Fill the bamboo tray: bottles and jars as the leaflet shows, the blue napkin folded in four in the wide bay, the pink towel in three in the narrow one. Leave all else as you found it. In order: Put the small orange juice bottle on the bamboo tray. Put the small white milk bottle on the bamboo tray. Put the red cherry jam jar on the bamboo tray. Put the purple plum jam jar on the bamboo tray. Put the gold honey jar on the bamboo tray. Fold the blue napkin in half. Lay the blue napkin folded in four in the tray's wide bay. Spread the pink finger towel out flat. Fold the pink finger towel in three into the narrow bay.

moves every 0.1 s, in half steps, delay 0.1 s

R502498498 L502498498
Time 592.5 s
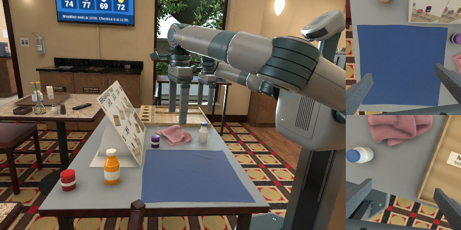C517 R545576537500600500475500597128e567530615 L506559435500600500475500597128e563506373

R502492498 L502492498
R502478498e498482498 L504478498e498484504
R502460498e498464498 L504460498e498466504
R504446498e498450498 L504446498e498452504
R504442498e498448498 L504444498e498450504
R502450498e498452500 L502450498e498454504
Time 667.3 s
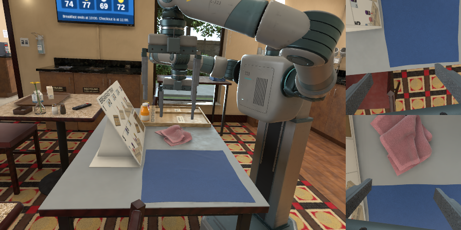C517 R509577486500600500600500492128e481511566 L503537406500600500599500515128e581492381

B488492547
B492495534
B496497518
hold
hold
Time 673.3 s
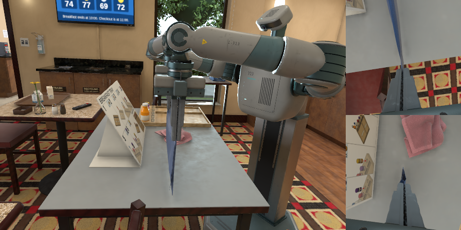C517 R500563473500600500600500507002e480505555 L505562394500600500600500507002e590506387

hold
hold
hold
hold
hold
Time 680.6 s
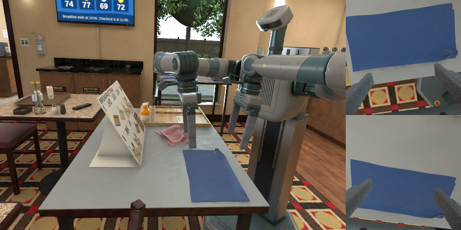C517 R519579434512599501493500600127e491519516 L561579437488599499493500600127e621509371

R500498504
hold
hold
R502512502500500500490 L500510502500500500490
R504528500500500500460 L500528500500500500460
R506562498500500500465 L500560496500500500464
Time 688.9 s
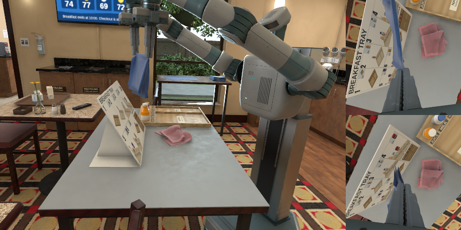C517 R457512522505599489590500543002e500476588 L476512486495599511590500544002e555480453

B473495425
B474495425
B475495429
B477495436
B481496446
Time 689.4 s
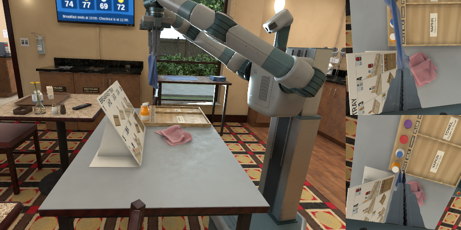C517 R472512578502599488598500518002e530476630 L480512538498599511598500519002e548480486

B485497458
B491498473
B496499488
hold
hold
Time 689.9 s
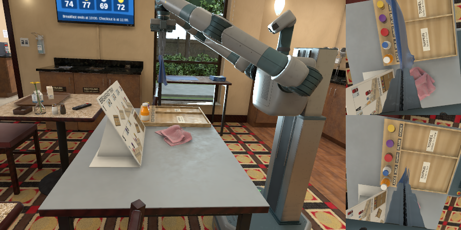C517 R482512599501599488600500507002e549477648 L486512559499599511600500508002e547480503

hold
hold
hold
hold
hold
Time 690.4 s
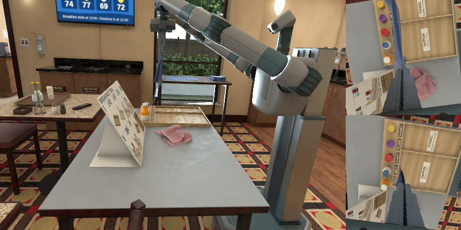C517 R482512599501599488600500507002e549477648 L485512559499599512600500508002e547480503

hold
L504498496
hold
hold
hold
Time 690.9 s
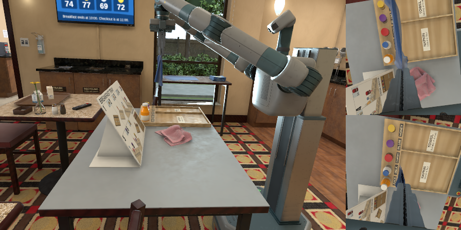C517 R482512599501599488600500507002e549477648 L485512558499599512600500508002e547480503

hold
hold
hold
hold
hold
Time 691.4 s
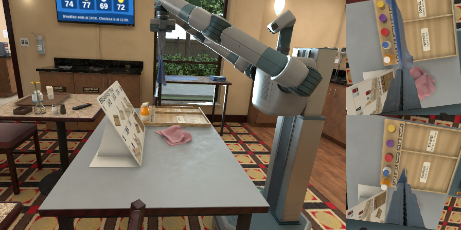C517 R482512599501599488600500507002e549477648 L485512558499599512600500508002e547480503

hold
hold
hold
R504508498 L504510498
R504524498 L504526496
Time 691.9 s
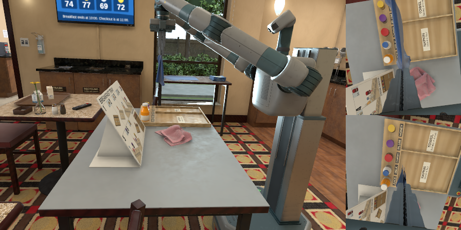C517 R482512599501599488600500507002e549477648 L485512558499599512600500508002e547480503

R502554498 L502556496
R500580498 L500582496
R498604496 L500606496
R500618498 L500618496e468568449
R500624498 L500624496e471570454
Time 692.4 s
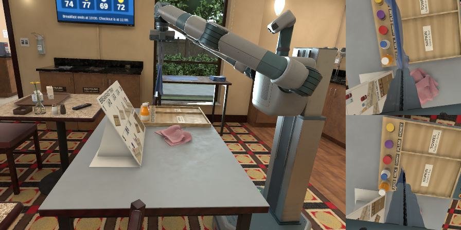C517 R481527599501599488600500507002e548483653 L485527558499599511600500508002e543487494

R502626498 L502626496e475570460
R508624497 L508624497e477574464
R516620497 L516622497e481572464
R534606501 L534606499e485564461
R554588502 L554590502e489554461
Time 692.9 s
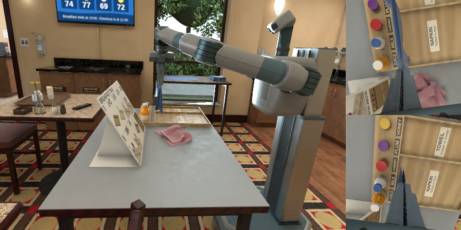C517 R482555599501599488600500507002e547495660 L486555558499599512600500508002e537502484

R572568503 L572570503e495540456
R584558504 L584558504
R588552505e531520546 L588552505
R588554507e531520544 L588554505
R586556504e529520540 L586556504
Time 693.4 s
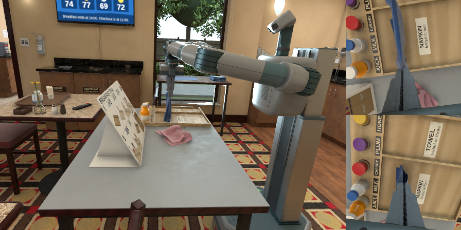C517 R496569600500599488600501507002e552502671 L499569559498599512600501508002e536510474

R584558504 L584558504
R582560504 L582560504
R582560506 L582562504
R582562506 L582564502
R580564506 L578562504e499532492
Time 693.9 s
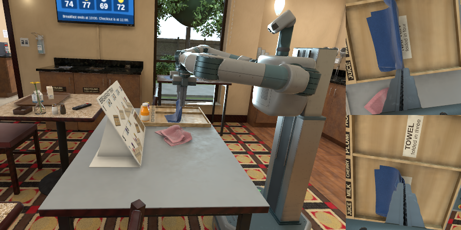C517 R515583601500599488600501507002e559507680 L519583561498599512600501508002e536517470

R572560503e518528523 L572560503
R564558503 L564556503
R554552502 L556552502
R550552502 L550554502
R546552501 L546552501
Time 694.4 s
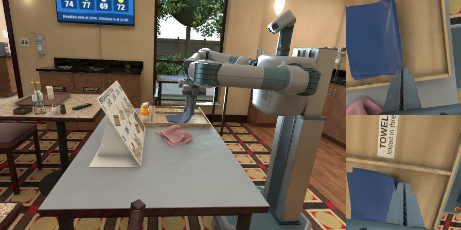C517 R529596602501599488600500507002e563514686 L533596562499599512600500508002e535523469

R544550501 L544552501
R538544503 L538544501
R530532502 L530532500
R518518499 L520518500
R510506499
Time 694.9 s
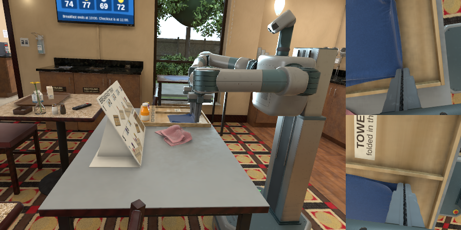C517 R537606603501599488600500507002e565520688 L541606562499599512600500508002e535530470

hold
hold
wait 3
R500498496 L498500500
hold
hold
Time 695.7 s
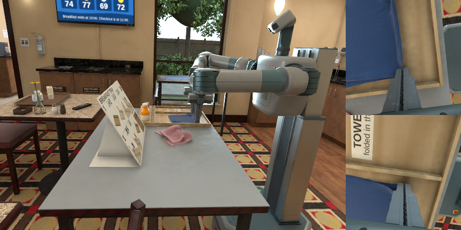C517 R538607603501599488600500507002e565520689 L541607562499599512600500508002e535531470

hold
L502498498
hold
R502498498500500500532 L502498498500500500532
hold
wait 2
